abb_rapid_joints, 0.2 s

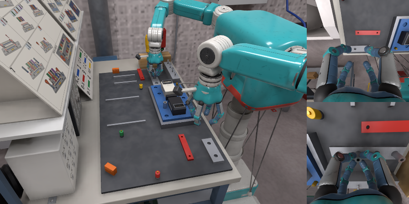R joints 83 66 -87 118 -91 73 24, 399 -243 50, 0 0 -100, -71 -70 0, 15, tips 0 -14 123, 15 0 123, 0 14 123, -14 0 123. L joints 99 86 -83 123 -70 86 10, 370 309 199, 0 -1 -100, 69 -72 1, 44, tips 0 29 123, 28 0 123, 0 -28 123, -28 0 123. Torso joints 459. Base. Camera 625 780 636, -17 -79 -60, -98 21 1
T_ROB_R: MoveAbsJ [82.9,65.6,-87.4,118.2,-90.6,73.5,24.3], vmax, fine, tool0;
T_ROB_R: g_MoveTo 14.5;
T_ROB_R: Set_thumb [0.0,-13.7,123.0];
T_ROB_R: Set_index [15.2,0.0,123.3];
T_ROB_R: Set_middle [0.0,14.2,123.4];
T_ROB_R: Set_ring [-13.7,0.0,123.0];
T_ROB_L: MoveAbsJ [99.2,85.6,-83.3,122.8,-70.0,85.6,10.0], vmax, fine, tool0;
T_ROB_L: g_MoveTo 43.7;
T_ROB_L: Set_thumb [0.0,28.9,122.9];
T_ROB_L: Set_index [28.3,0.0,123.1];
T_ROB_L: Set_middle [0.0,-28.2,123.0];
T_ROB_L: Set_ring [-28.2,0.0,123.1];
Set_torso [459.3];
Set_base [0.0,0.0,0.0];

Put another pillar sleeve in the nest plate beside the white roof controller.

T_ROB_R: g_MoveTo 0.0;
T_ROB_R: Set_thumb [0.0,-0.7,116.0];
T_ROB_R: Set_index [-2.8,0.0,112.3];
T_ROB_R: Set_middle [0.0,-5.8,111.4];
T_ROB_R: Set_ring [5.3,0.0,112.0];
T_ROB_L: g_MoveTo 44.1;
T_ROB_L: Set_thumb [0.0,28.6,123.6];
T_ROB_L: Set_index [28.7,0.0,123.2];
T_ROB_L: Set_middle [0.0,-28.3,123.1];
T_ROB_L: Set_ring [-28.4,0.0,123.3];
Set_base [0.1,0.0,0.0];
